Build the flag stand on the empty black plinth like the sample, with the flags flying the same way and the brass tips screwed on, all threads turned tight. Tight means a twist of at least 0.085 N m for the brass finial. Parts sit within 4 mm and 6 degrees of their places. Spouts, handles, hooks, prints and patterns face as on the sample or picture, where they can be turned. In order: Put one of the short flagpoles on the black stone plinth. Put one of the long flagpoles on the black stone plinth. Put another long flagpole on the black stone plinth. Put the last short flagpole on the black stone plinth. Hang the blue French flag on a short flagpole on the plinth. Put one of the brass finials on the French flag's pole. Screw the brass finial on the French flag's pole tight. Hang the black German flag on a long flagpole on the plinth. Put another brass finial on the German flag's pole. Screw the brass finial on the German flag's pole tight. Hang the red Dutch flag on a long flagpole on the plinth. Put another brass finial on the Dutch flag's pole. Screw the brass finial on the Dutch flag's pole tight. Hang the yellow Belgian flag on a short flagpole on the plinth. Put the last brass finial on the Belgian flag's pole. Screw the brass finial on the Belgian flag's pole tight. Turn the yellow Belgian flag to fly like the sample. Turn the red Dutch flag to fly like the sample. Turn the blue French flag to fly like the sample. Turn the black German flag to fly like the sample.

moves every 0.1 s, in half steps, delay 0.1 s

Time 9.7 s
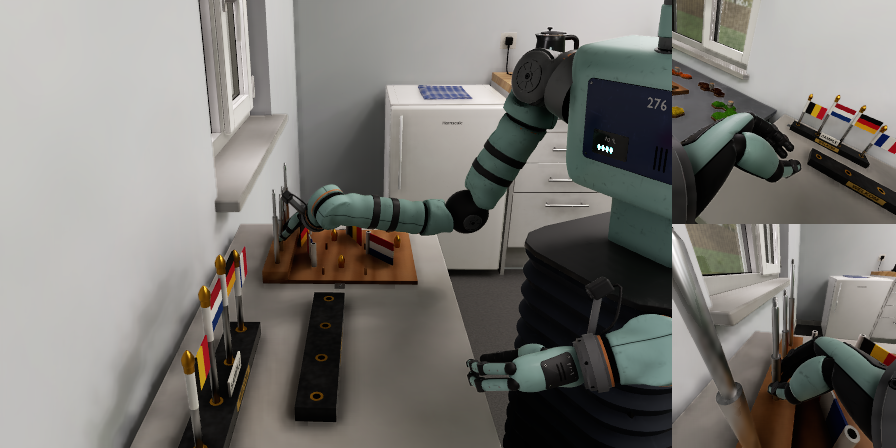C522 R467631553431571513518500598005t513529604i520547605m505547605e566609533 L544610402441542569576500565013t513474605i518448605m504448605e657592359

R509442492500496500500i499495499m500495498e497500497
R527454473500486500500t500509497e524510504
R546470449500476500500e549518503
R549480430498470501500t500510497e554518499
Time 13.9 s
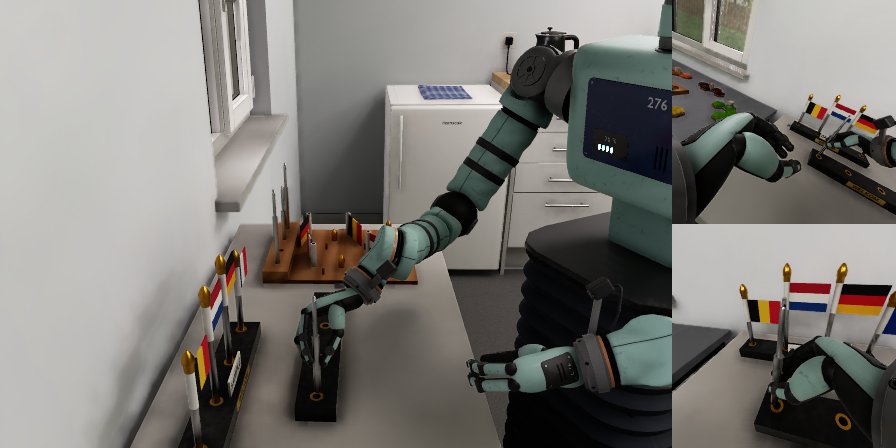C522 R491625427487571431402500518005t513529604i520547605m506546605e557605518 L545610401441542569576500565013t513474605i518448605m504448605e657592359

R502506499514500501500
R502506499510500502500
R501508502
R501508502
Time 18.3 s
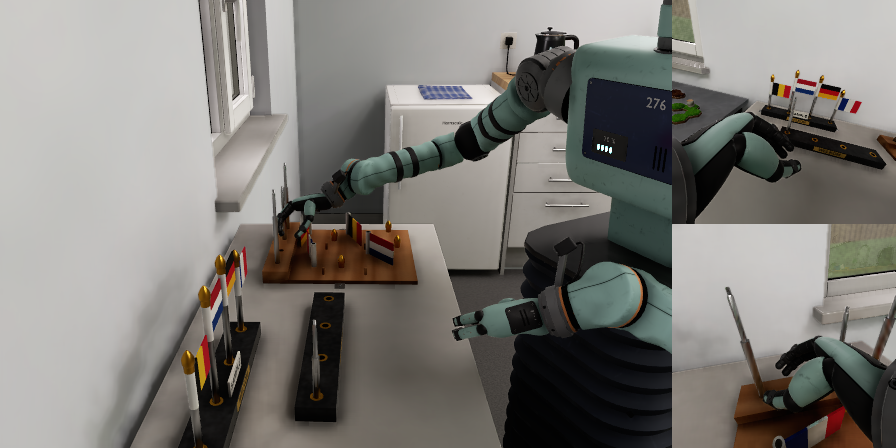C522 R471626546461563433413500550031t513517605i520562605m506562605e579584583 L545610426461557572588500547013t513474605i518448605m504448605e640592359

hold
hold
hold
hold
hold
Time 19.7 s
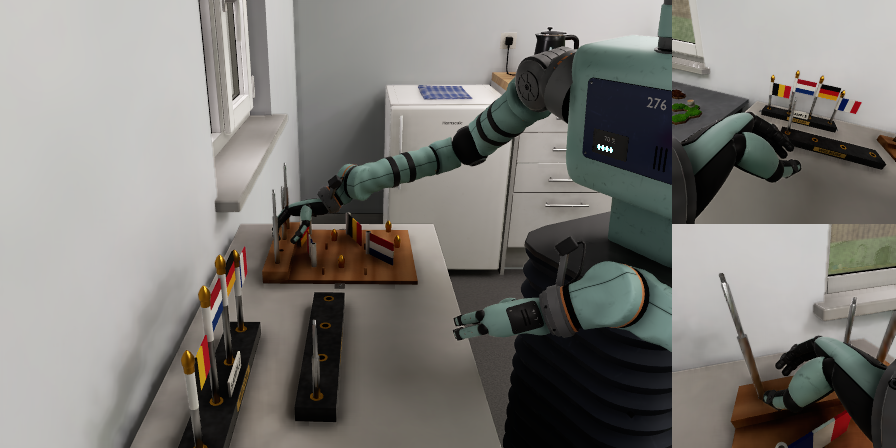C522 R469629544460563433414500551031t513517605i520562605m506562605e577587580 L545609426461557572588500547013t513474605i518448605m504448605e641592358

R487512472t500504500i500497500m500497500
R488510473t500506500i500495500m500495500
R490504479t500506500i500495500m500495500
R495500488t500505500i500495500m500494500
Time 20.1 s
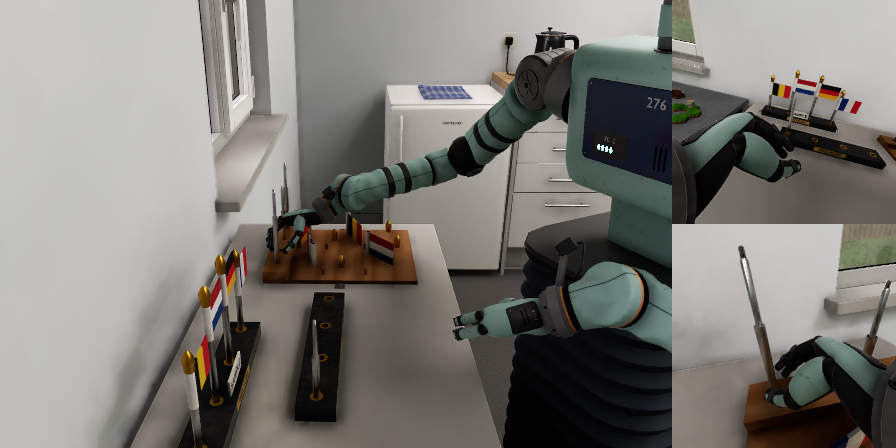C522 R466632539460563433414500551024t513521605i520558605m506558605e574591575 L545609425461557572588500547013t513474605i518448605m504448605e641592358

Rt500504500i500495500m500494500
Rt500504500i500495500m500494500
Rt500504500i500495500m500494500
Rt500505500i500494500m500494500
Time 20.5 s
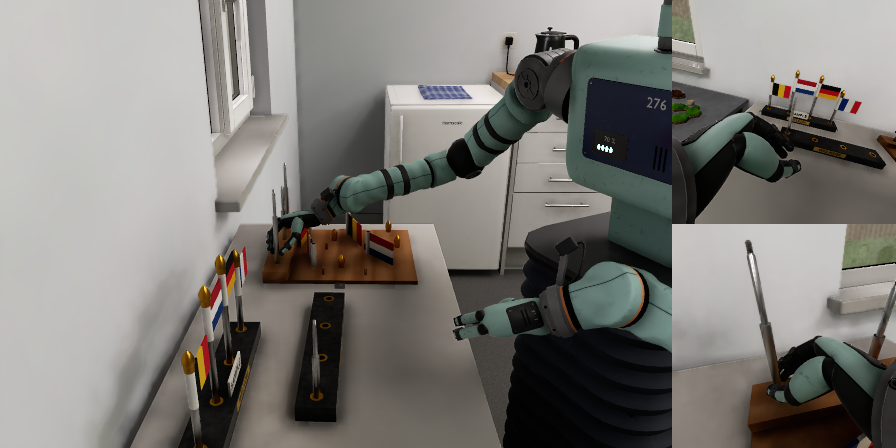C522 R466632538460563433414499551012t513526605i520552605m506551606e574592574 L545609426461557572588500547013t513474605i518448605m504448605e641592358

Rt500505500i500494500m500494500
Rt499500500i500494500m500499500
Rt500503499i499498499m499497499
Rt500508498i499498499m499496498
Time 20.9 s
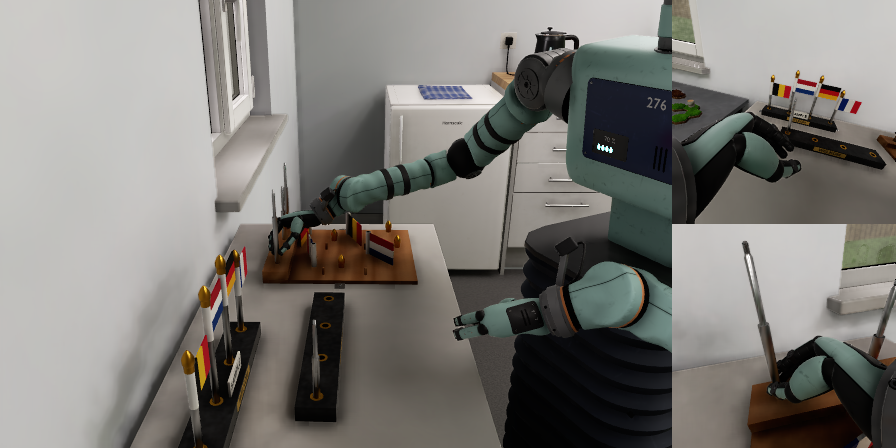C522 R466632538460563433414499551007t513528605i521547606m506548606e574592574 L545609425461557572588500547013t513474605i518448605m504448605e641592358

Rt501513496i499497498m499494497
Rt501514496i499495498m500494497
hold
Rt501512496
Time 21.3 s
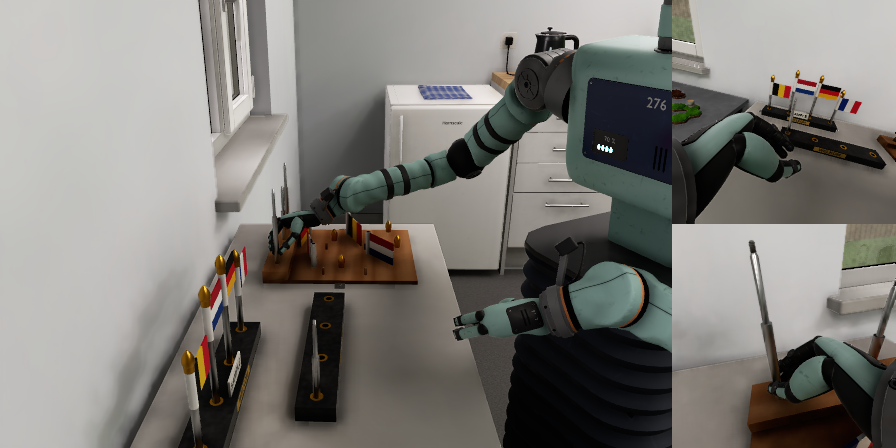C522 R466632538460563433414499551005t513529605i520547605m505547606e574592574 L545609425461557572588500547013t513474605i518448605m504448605e641592358

hold
R503496500
hold
R503496500
hold
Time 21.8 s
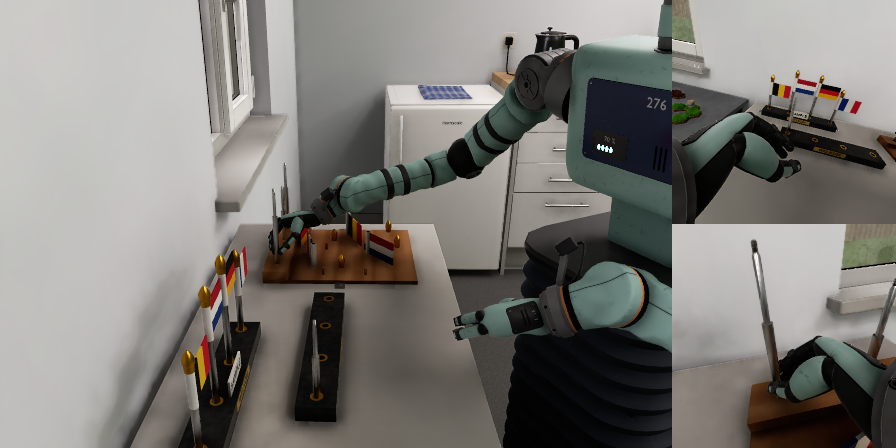C522 R466633538460563433414500551005t513529605i520547605m506547606e574592574 L545609426461557572588500547013t513474605i518448605m504448605e641592358

hold
R502478499
R502460499
R503446497500498500500
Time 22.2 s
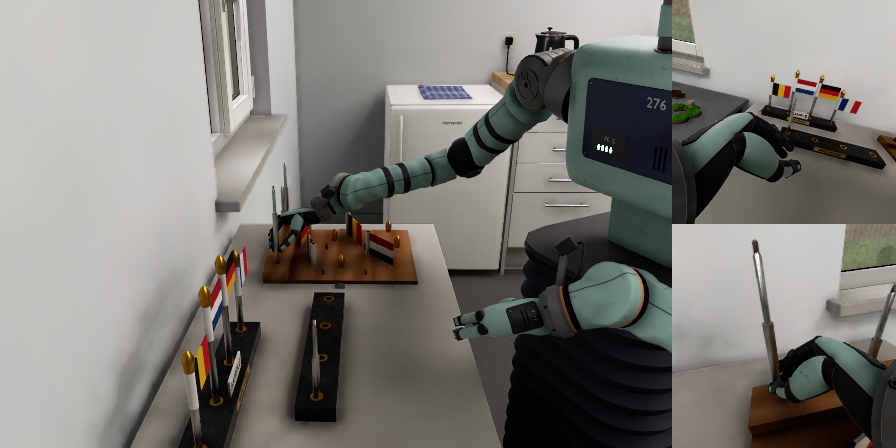C522 R466630538460563433414500551005t513529605i520547605m506547606e574592574 L545609426461557572588500547013t513474605i518448605m504448605e641592358

R507440489500496500500
R513452460500490500500
R522468430500484500500
R528478412500480500500
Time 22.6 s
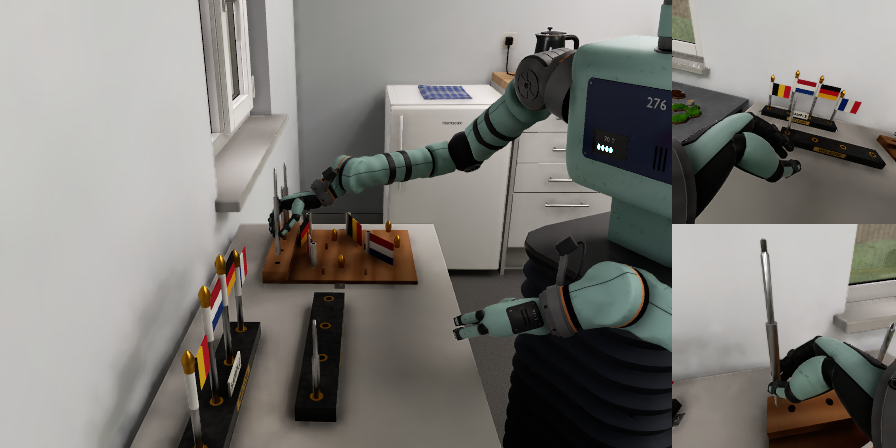C522 R468620532464563431411500546005t513529605i520547605m506547606e574589577 L545609426461557572588500547013t513474605i518448605m504448605e641592358

R530482405500476500500
R530486402500476500500
R530488402498476501500
R530490399498476501500 L503498500
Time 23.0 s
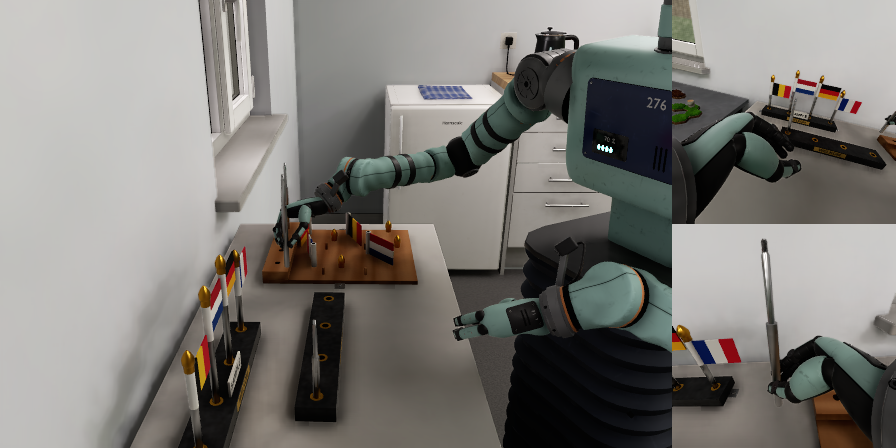C522 R474617511476563426405500531005t513529605i520547605m506547606e572591574 L545609425461557572588500547013t513474605i518448605m504448605e641592358

R530496402500478500500
R530498402500478500500
R530500402500476500500
R528504403500476500500
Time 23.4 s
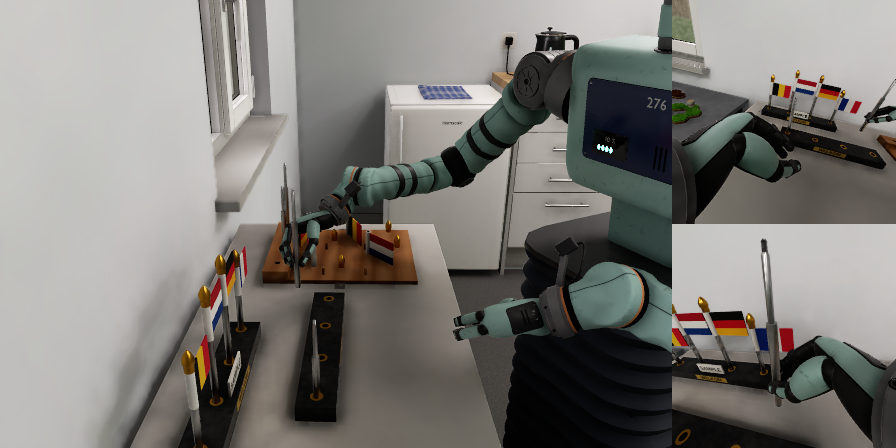C522 R481617488488563423401499514005t513529605i520547605m506547606e567595567 L545610425461557572588500547013t513474605i518448605m504448605e641592359

R530508405500476500500e468506462
R530510405500476500500e468506459
R528514406500478500500e469510453
R526518410499480498500
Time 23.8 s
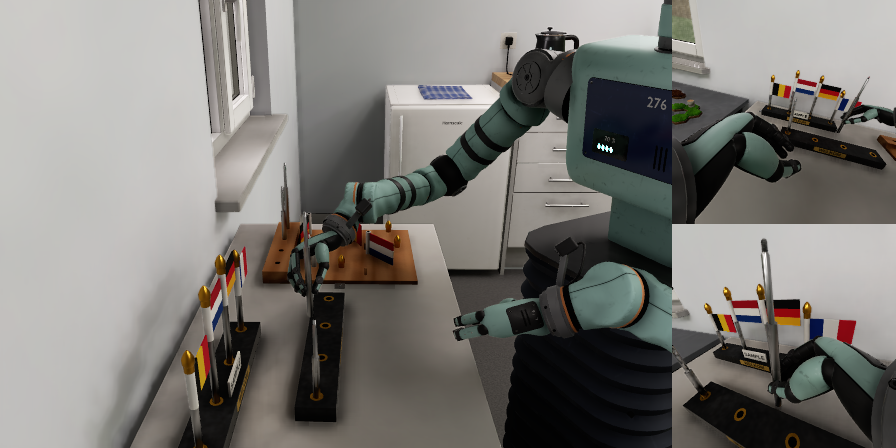C522 R487620467503563423400499496005t513529605i520547605m506547606e561597558 L545610425461557572588500547013t513474605i518448605m504448605e641592359

R524518423499482498500
R516518447500486500500
R511516473500492500500
R507508489
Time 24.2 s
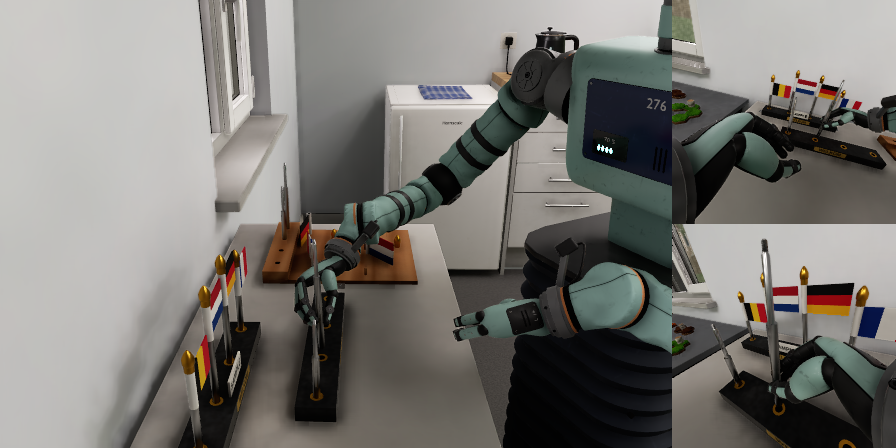C522 R492625452512563423401500484005t513529605i520547605m506547606e556599548 L545610425461557572588500547013t513474605i518448605m504448605e641592358

hold
hold
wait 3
R500498503
hold
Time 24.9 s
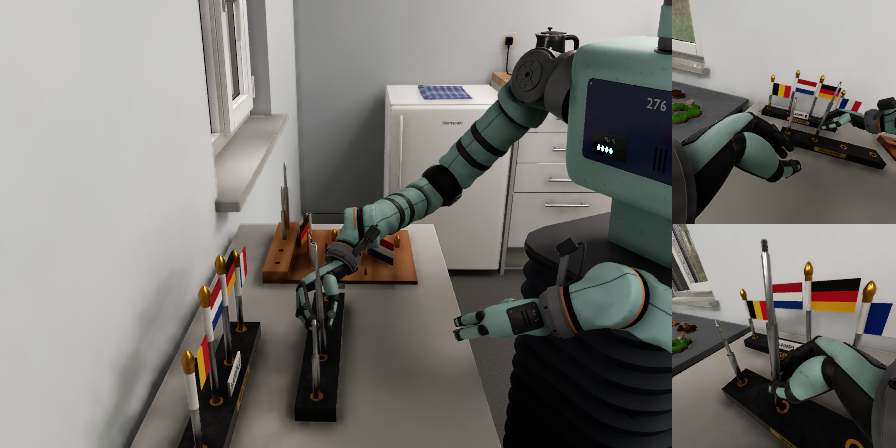C522 R492626451513563423401500484005t513529605i520547605m506547606e555600547 L545610425461557572588500547013t513474605i518448605m504448605e641592358

R501496502
hold
hold
R503498500503500503500t499512496
R502502499505500506500
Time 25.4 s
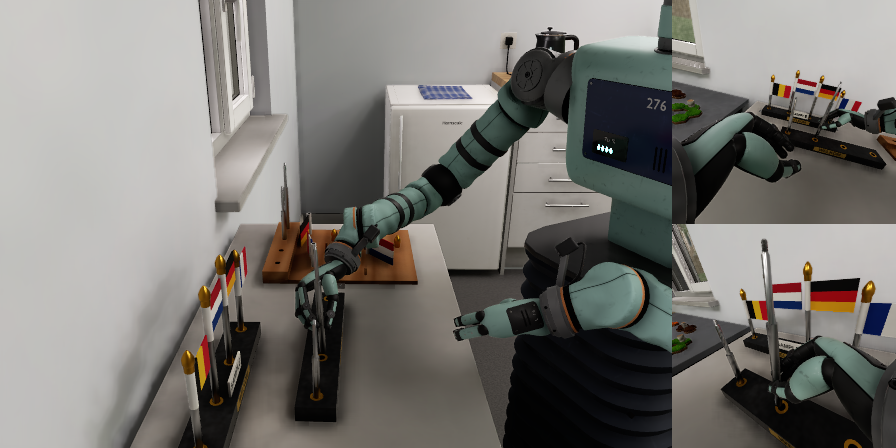C522 R492626451513563423401500484005t513529605i520547605m506547606e555599547 L545610425461557572588500547013t513474605i518448605m504448605e641592358

R502504499505500506500
R502504499508500506500
R502506499
R502506499
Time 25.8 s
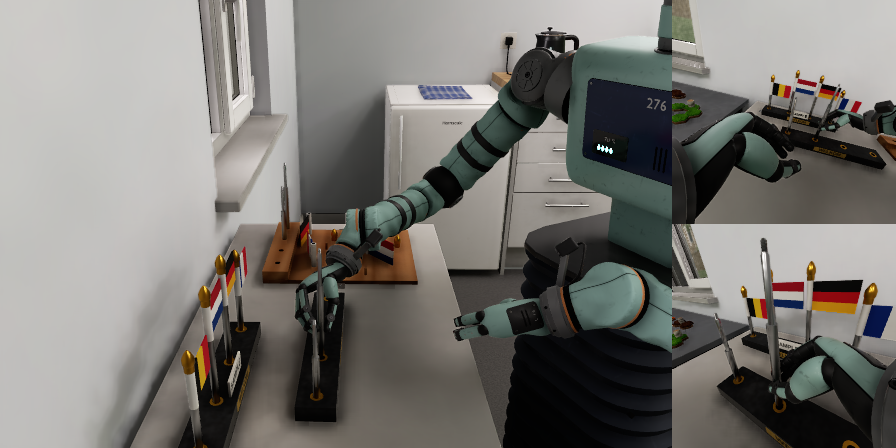C522 R492627451510567426401496484005t513530605i520547605m506548606e556600546 L545610425461557572588500547013t513474605i518448605m504448605e641592358

R503508500501500502500
R503508500
R501508502
R501508502
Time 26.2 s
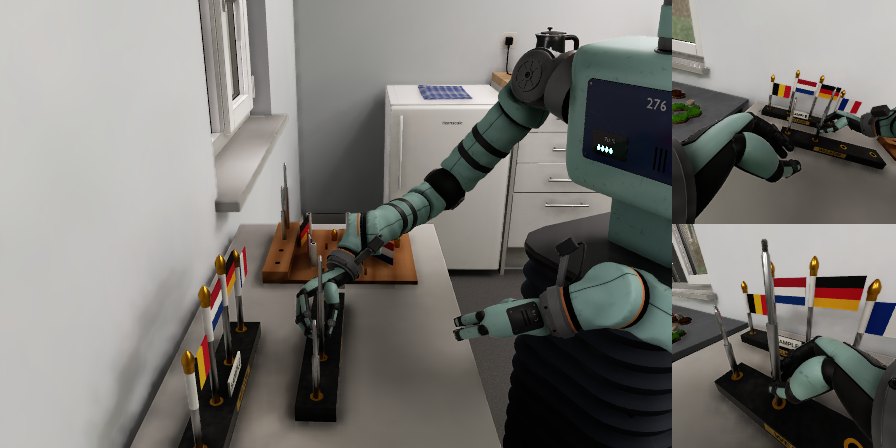C522 R492630451509568427401496483005t513530605i520547605m506548606e557601545 L545610425461557572588500547013t513474605i518448605m504448605e641592358

R501508502
R501508502
R501508502
R503506500
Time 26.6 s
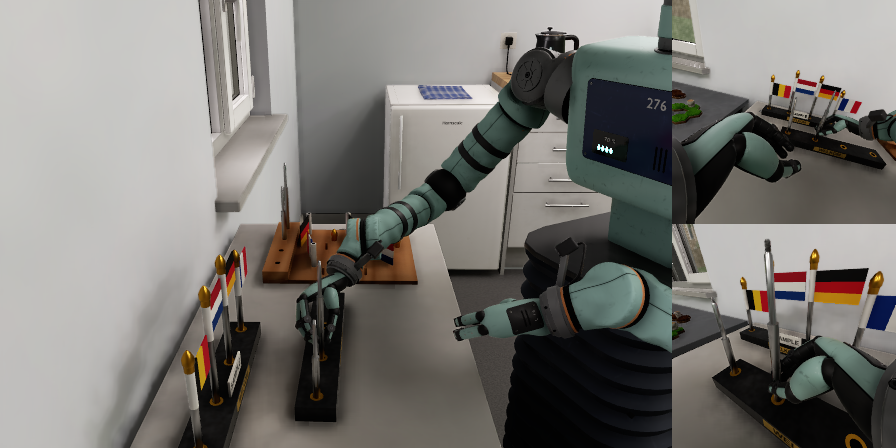C522 R492632451509568427401495483005t513530605i520547605m506548606e557601545 L545610425461557572588500547013t513474605i518448605m504448605e641592358

hold
Rt501512496m499493497
hold
hold
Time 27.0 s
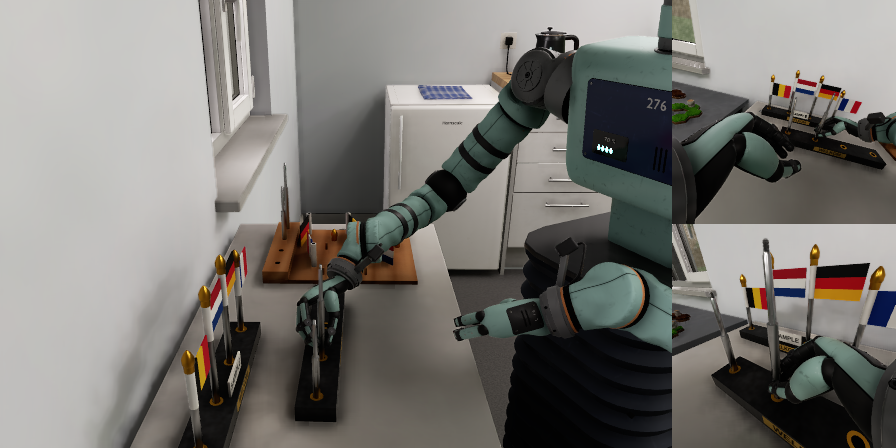C522 R492633451509568427401495483005t513530605i520547605m506548606e557602545 L545610425461557572588500547013t513474605i518448605m504448605e641592358

Rt500507498i499497499m500496498 L488484505
Rt500501500i500499500m500499500 L472472510
R500498500t500499500i500501500m500501500 L460462523
R500496503t500499500i500502500m500502500 L458458540
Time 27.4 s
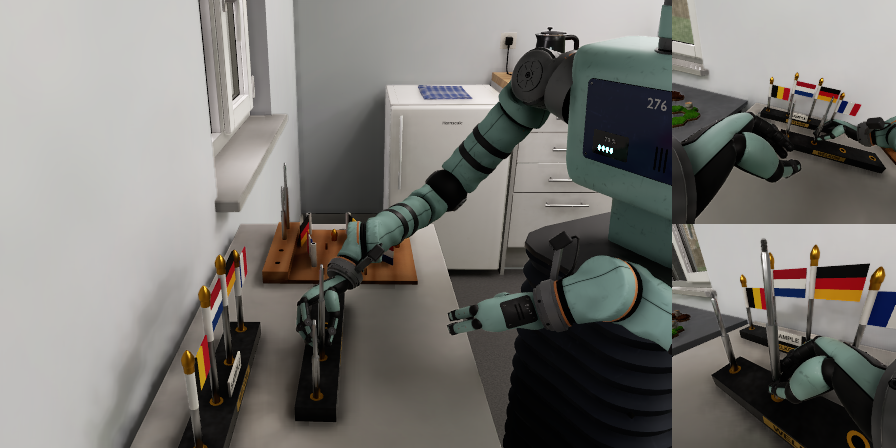C522 R492633451509568427401495484006t513529605i520547605m506548606e557602545 L543608426461557572588500547013t513474605i518448605m504448605e637592359

R497490518t500499500i500502500m500502500 L488478557
R497482537t500498500i500503500m500503500 L521502569
R500476550500502500500t500493499i500507499m500508499 L539520569e512544552
R505472559500504497500t500499499i500502499m500502499 L546528564e523540549
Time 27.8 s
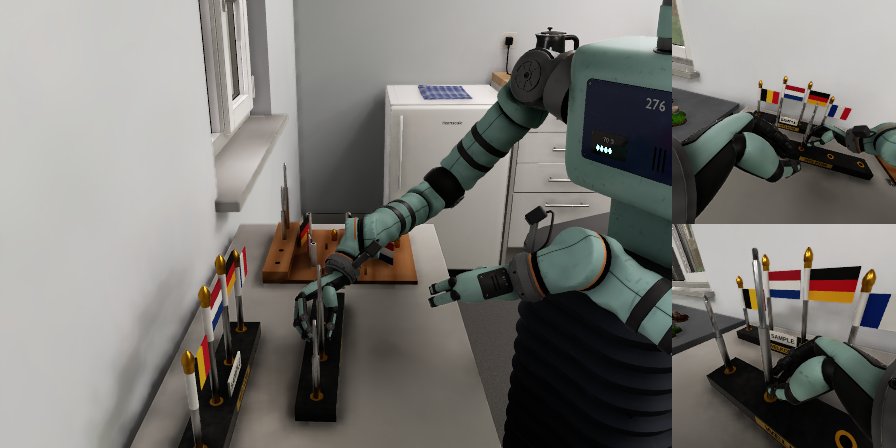C522 R491632455509568427401496484010t513527605i520550606m506550606e557600548 L539603438461557572588500547013t513474605i518448605m504448605e628597367

R519470573499516496500t500495500i500505500m500505500 L535526549e521532540
R531470586498526494500t500493500i500508500m500507500 L523520533e513522528
R527470600499532496500 L513510518e504510515
R514472611499536498500i500505500
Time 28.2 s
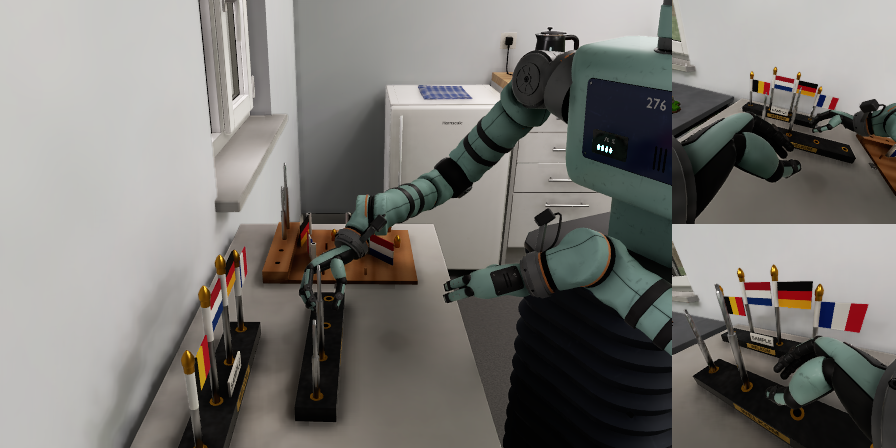C522 R494626471503567426400499495023t513521605i520556605m506557606e566599560 L546609449461557572588500548013t513474605i518448605m504448605e632605376

R504474617497536500500
R498476616497536500500
R494480617498536501500
R490482618498536501500
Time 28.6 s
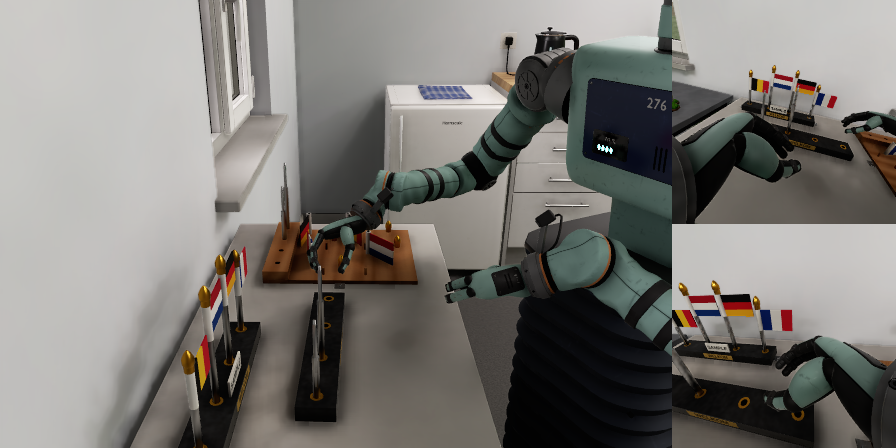C522 R495620496484566427402500521032t512517604i520561605m506561605e582598570 L547609450461557572588500547013t513474605i518448605m504448605e632605376

R487484615498536501500
R484488615498538501500
R481490615498538501500
R480492616498536501500e525496505
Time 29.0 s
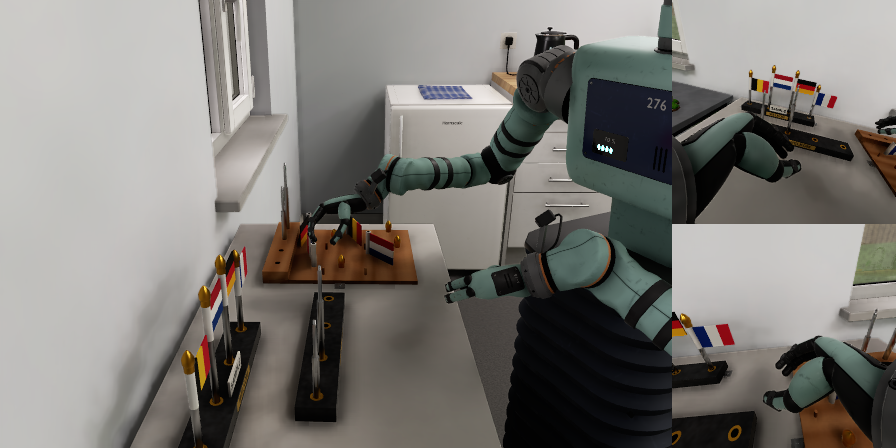C522 R491617522464565433412500547032t512517604i520561605m506561605e593597575 L546609450461557572588500547013t513474605i518448605m504448605e632605376

R478494617498536501500e517496504
R478498617500538500500e510502497
R477502616501538502500e505510491
R477506613500538503500e497512487
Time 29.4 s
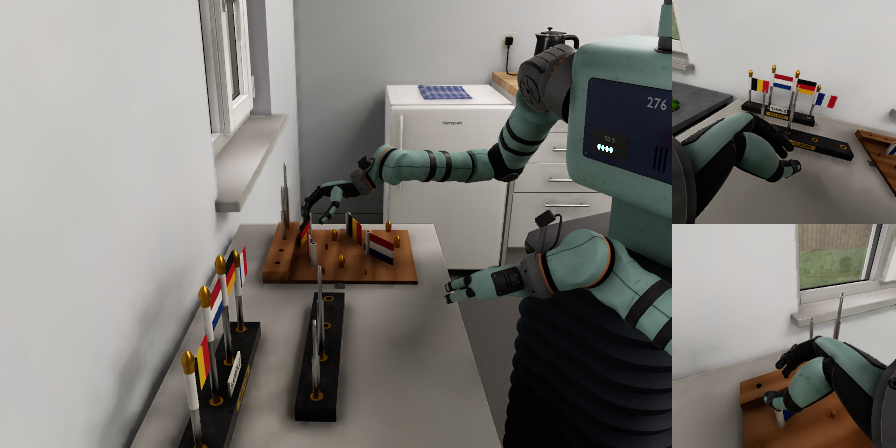C522 R485617548448564444427500568032t512517604i520561605m506561605e597595576 L546610450461557572588500547013t513474605i518448605m504448605e632605376

R476512611498538501500
R478518610498538501500
R480528600501536502500
R482538588501534502500
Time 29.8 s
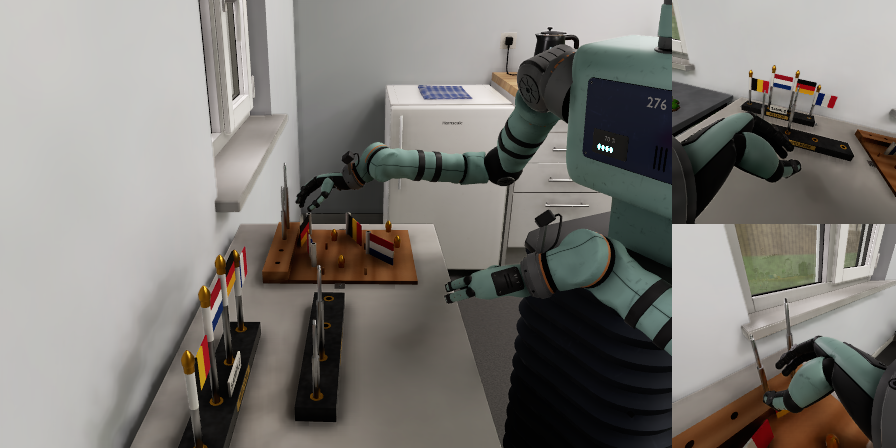C522 R479619573434563459448501586032t512517604i520561605m506561605e595598574 L546609450461557572588500547013t513474605i518448605m504448605e632605376

R489536561501526502500
R495528538500516500500
R500514518500510500500
hold
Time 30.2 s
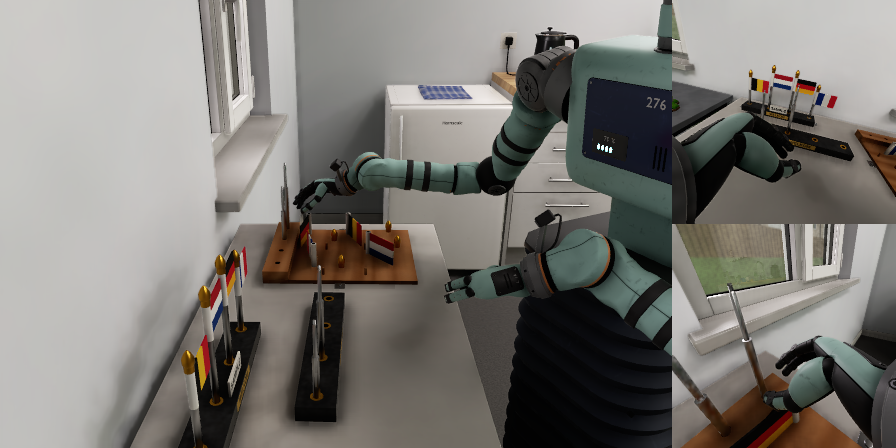C522 R476627588427563472465500594032t512517604i520561605m506561605e590601569 L546609450461557572588500547013t513474605i518448605m504448605e632605376

hold
hold
hold
R502496499
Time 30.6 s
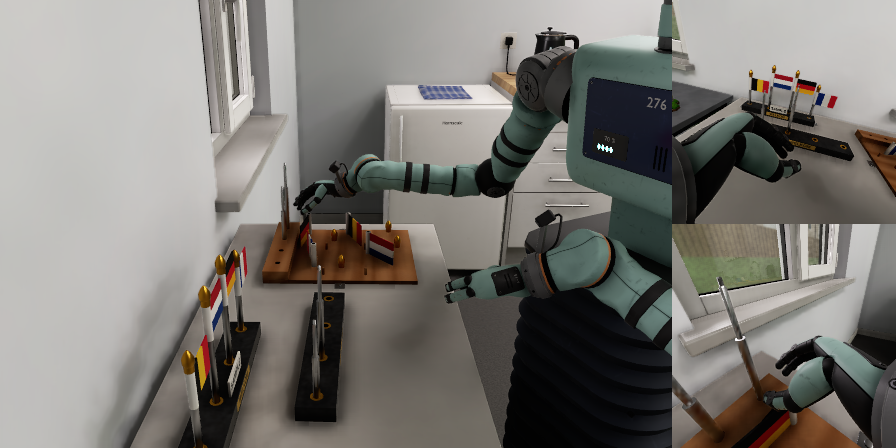C522 R476628589426563474467500594032t512517604i520561605m506561605e590602567 L546609450461557572588500547013t513474605i518448605m504448605e633605376

hold
R503494497
hold
hold
R492506496
